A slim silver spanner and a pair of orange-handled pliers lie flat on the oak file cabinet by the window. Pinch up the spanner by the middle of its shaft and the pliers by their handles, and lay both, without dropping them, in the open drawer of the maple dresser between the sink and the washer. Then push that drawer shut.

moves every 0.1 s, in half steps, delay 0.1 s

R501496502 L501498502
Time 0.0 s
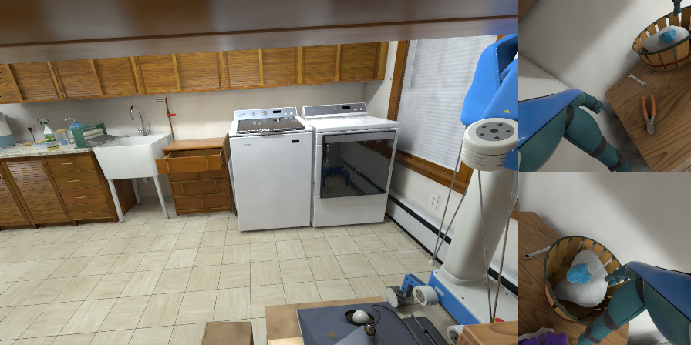C520 R689585286500600500504500400096t515488623i521606624m504606625e632536373 L795570331500600500496500600096t515512623i521394624m504394625e815569420

Lm500502500
Li498500500m500519499
Li496500500m500544485
Li495500500m501555462
Lm502541456
Li498500500m502517469
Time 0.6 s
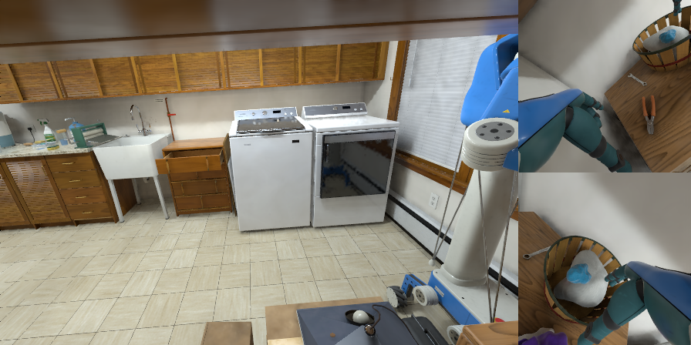C520 R689585286500600500504500400096t515488623i521606624m504606625e632536373 L795570331500600500496500600072t515512623i516396624m505455585e815569420

hold
Lm500501494
Rt500501500i500499500m500499500 Lt500499500i500501500m500500496
R511488510498494501500t500512501i500488501m500488500 L485496479501504502500t500489501i500511501m500500497
R524472520497484499500t500512501i500486501 L459494443504512502500t500487501i500512501
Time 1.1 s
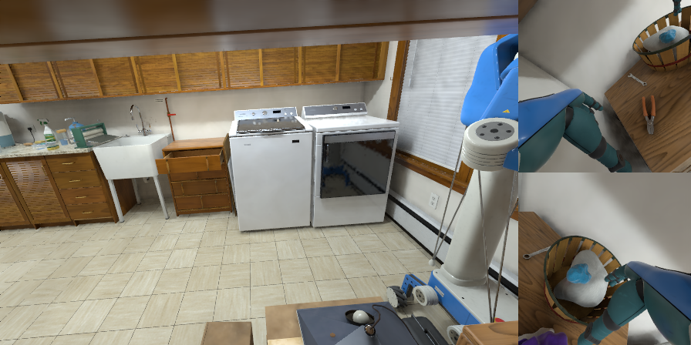C520 R690584286500600500505500400095t515492624i521601625m504603625e632536373 L794570329500600500497500600066t515509624i516399625m506456575e815569418

R534458529496478498500t500507501i500489500m500488500 L436492415505520501500t500487499i499515495
R538454528496476498500t500505500m500495500 L431492402505524501500t500489493i500514488
R539452530496474498500t500502500i500499500m500501500 L434492399505528501500t500487485i500513483
R540452532497474499500t500510501i500495501m500499500 L437492400504532502500t500489485i501510488
R541450533499474498500t500501500i500499500m500499500 L443494401502536503500t501489489i501510494
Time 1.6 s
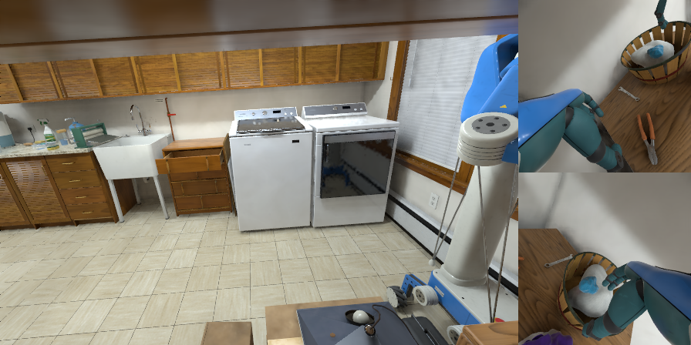C520 R698574293502600497526496403073t515503625i521590626m504593625e628532373 L778569306500600506518494598032t516487611i516423609m506456575e810566389

R542448535499474498500t500507500i500495500m500496500 L446496399499540503500t500494497i500501500
R543448532499476498500t500512500i500493500m500495500 L452498401498540504500t501490496i501507497m500500497
R540452532499478498500t500498500i500503500m500499500 L456498405498540504500t501496499i501503500m500500499
R539454530499478498500 L462500411496542505500
R539454530499478498500t500492499 L466500413493542504500i500500501m500500502
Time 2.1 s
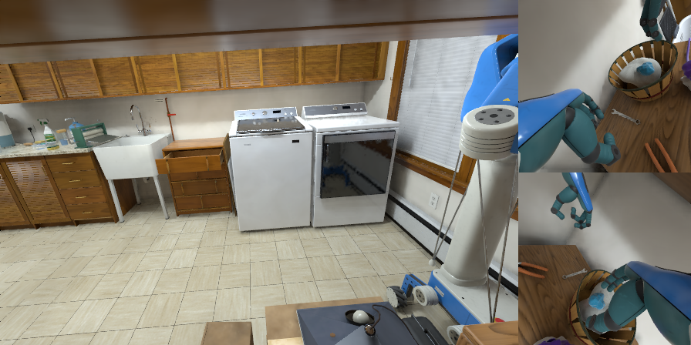C520 R708562300504600496545495411067t515507625i521588626m504590625e627527371 L765569281500600506551494586019t517477606i517430607m506456573e807556366

R538456528499480498500 L471502417493540504500t500499500m500500501
R536458525499482498500 L473504421493540504500t500495498i501507497m500500499
R534460526500482500500 L477504423492540507500t501488496i502513495m500500497
R534458526500482500500 L479504426492540507500t500500501i500499501m500500501
R534460526500482500500 L480506428492540507500t500504502m500500502
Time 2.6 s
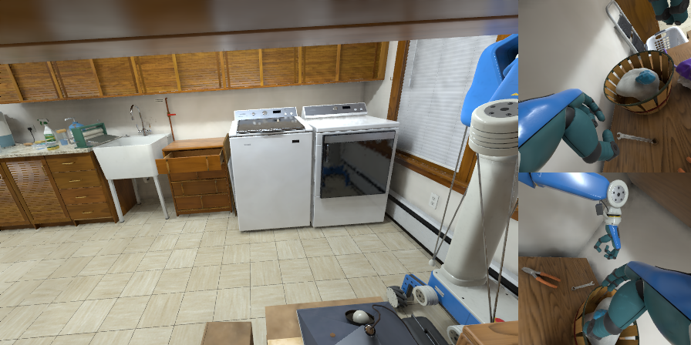C520 R717552307505600496559494420071t515504624i521590626m504590625e628524366 L758571261498600502577500563007t518470604i518438605m506456572e804541349

R533460524500484500500 L482506431491540505500m500500502
R528470518502488499500 L488504449491530505500
R514484512502494499500 L494500475
L501498497497504502500
hold
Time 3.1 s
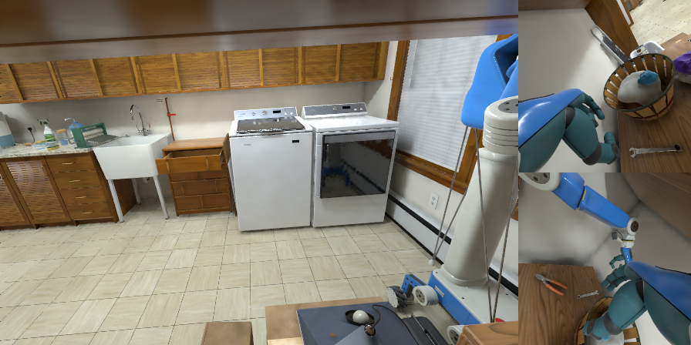C520 R722547310506600497566494425071t515504624i521590626m504590625e630522362 L755572250495600499589505546017t517476607i517431608m506456574e799527339

R502496503 L505496504
hold
hold
hold
R501504502e502506499 L502504503e496502498
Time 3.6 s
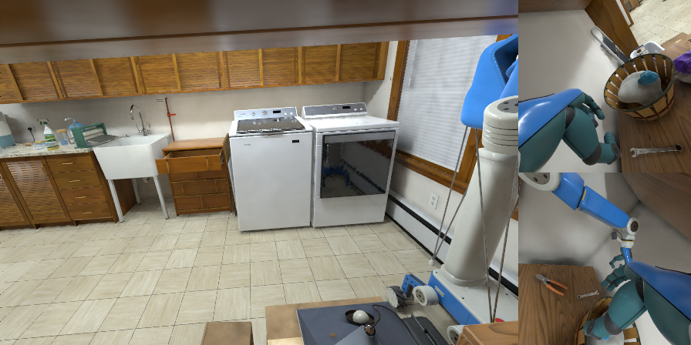C520 R722547310506600497566494425071t515504624i521590626m504590625e630522362 L755572250495600499589505546017t517476607i517431608m506456574e799527339

R501512502e502516499 L502512503e496512498
R502524503e501528497 L500524504e496524498
R501534502e501538497 L502534503e498534497
R503544501e502546499 L502544503e498540497
R503554501e501550502 L502552503e496540498
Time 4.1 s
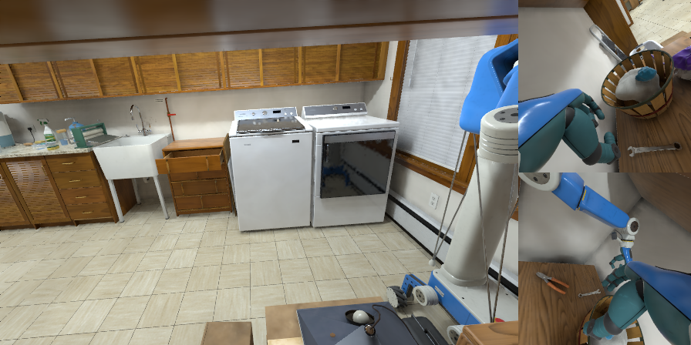C520 R722554310506600497566494425071t515504624i521590626m504590625e630530362 L755580250495600499589505546017t517476607i517431608m506456574e799534339

R502550503e501548502 L502550503e496538498
R502542503e500544500 L502542503e498536497
R502536503e501540497 L501534502e498536497
R501540502e501544497 L501538502e498538497
R501542502e502546499 L501540502e498540497
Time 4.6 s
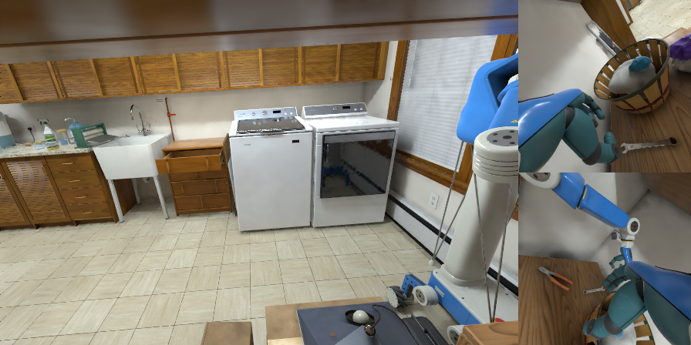C520 R722566310506600497566494425071t515504624i521590626m504590625e630541363 L755591250495600499589505546017t517476607i517431608m506456574e798545339

R501544502e502548499 L502544503e499542498
R502542503e501544497 L502540503e499542498
R502542503e501544497 L502542503e499542498
R501542502e502546499 L502542503e498540497
R501540502e502546499 L502542503e498538497
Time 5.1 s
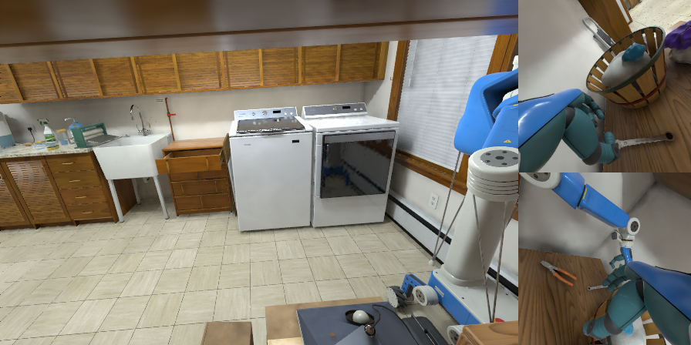C520 R722578310506600497566494425071t515504624i521590626m504590625e630552363 L755603250495600499589505546017t517476607i517431608m506456574e798556339

R501538502e501542497 L502538503e498538497
R502538503e501542497 L502538503e498538497
R502540503e501544497 L502538503e498538497
R501540502e502544499 L501540502e498538497
R503540501e501544497 L501540502e498540497
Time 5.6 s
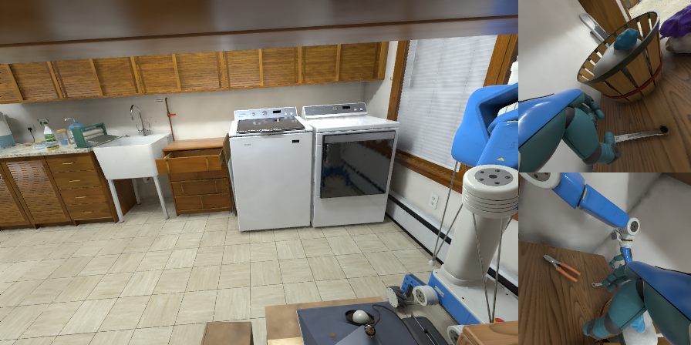C520 R722588310506600497566494425071t515504624i521590626m504590625e630563363 L755614250495600499589505546017t517476607i517431608m506456574e798567339

R503540501e502544496 L501540502e498540497
R501542502e502546499 L502542503e499542498
R501540502e502544499 L502538503e499540498
R502536503e501542497 L502534503e499538498
R502528503e501538495 L502528503e500538496
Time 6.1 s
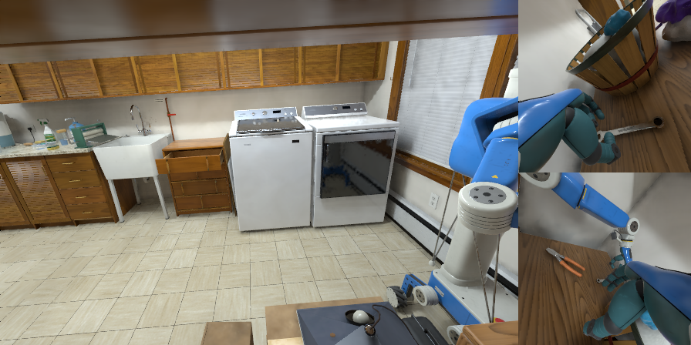C520 R722599310506600497566494425071t515504624i521590626m504590625e630574363 L755624250495600499589505546017t517476607i517431608m506456574e799578339

R501518502e501528495 L501518502e501528497
hold
hold
hold
hold
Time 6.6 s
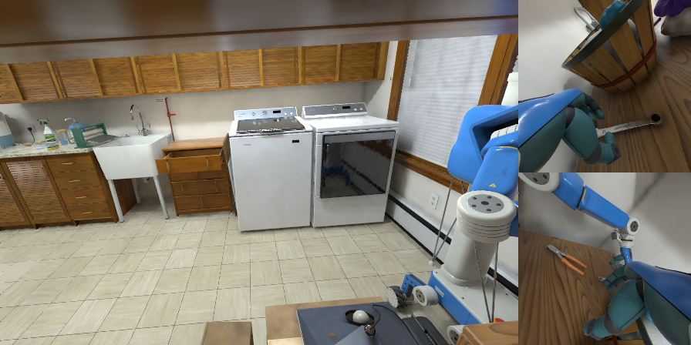C520 R722601310506600497566494425071t515504624i521590626m504590625e630577362 L755627250495600498589505546017t517476607i517431608m506456574e799581339

L502500503
hold
L497510502
L484528500
L481542500
